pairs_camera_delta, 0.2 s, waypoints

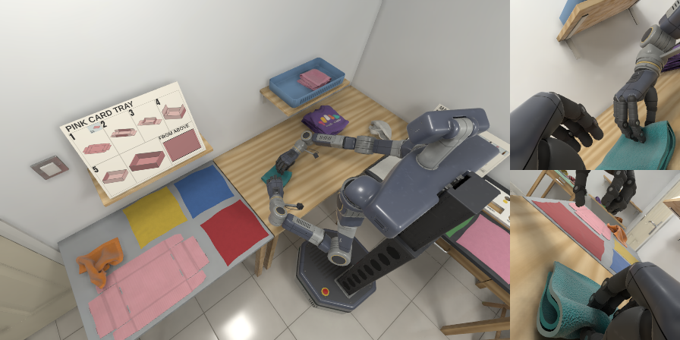R 159 12 1468, -36 74 57, -65 24 -72, 9, tips 15 37 123, 21 60 124, 4 61 124, -13 58 122, -28 59 110. L 119 81 1301, 9 0 100, 9 100 0, 35, tips 15 -22 124, 21 -72 126, 4 -72 125, -13 -72 122, -28 -75 109. Base. Camera 1225, 2 -58 -81

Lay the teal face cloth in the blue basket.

R: position x=+4 y=-10 z=-11 rotation rx=-0.6 ry=-0.4 rz=+1.0 grip=-9 thumb thumb_x=+2 thumb_y=+11 thumb_z=-4 index index_x=+0 index_y=-7 index_z=-2 middle middle_x=+0 middle_y=-3 middle_z=-1 ring ring_x=+0 ring_y=+0 ring_z=+0 little little_x=+0 little_y=+0 little_z=+0 | L: position x=+0 y=+0 z=+0 rotation rx=+0.0 ry=-0.1 rz=+0.0 grip=+1 thumb thumb_x=+0 thumb_y=+0 thumb_z=+0 index index_x=+0 index_y=+0 index_z=+0 middle middle_x=+0 middle_y=+1 middle_z=+0 ring ring_x=+0 ring_y=+1 ring_z=+0 little little_x=+0 little_y=+1 little_z=+0 | base forward=+0 left=+0 turn_left=+0.0
